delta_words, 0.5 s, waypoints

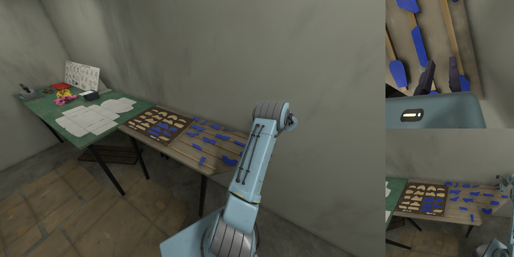R 408 550 640, -47 79 40, 59 -6 81, 29. Head -26 38. Camera 620, 0 62 79, 100 0 0

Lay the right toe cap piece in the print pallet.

R right 90 down 20 near 18 tipaway 2 cw 1 tipleft 2
